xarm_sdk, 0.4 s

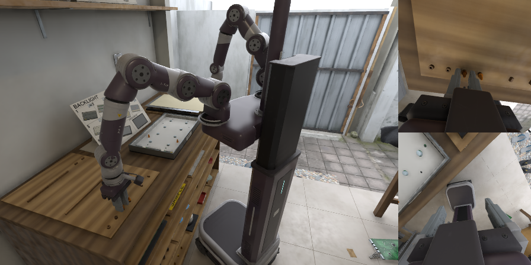R 334 -103 152, 0 0 -100, 0 -100 0, 94. L 103 611 33, 1 -1 -100, 50 -87 1, 22. Base. Camera -484 744 637, 66 -57 -50, -66 -75 -1
right.set_servo_cartesian([334.0, -102.6, 152.5, 179.9, 0.1, 0.0])
right.set_gripper_position(850)
left.set_servo_cartesian([103.3, 611.5, 33.4, 179.2, -0.2, 30.1])
left.set_gripper_position(195)
base.move(0.0, 0.0, 0.0)

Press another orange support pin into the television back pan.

right.set_servo_cartesian([334.0, -102.9, 152.5, 180.0, 0.1, 0.0])
left.set_servo_cartesian([103.3, 612.0, 33.5, 179.3, -0.3, 30.1])
left.set_gripper_position(0)
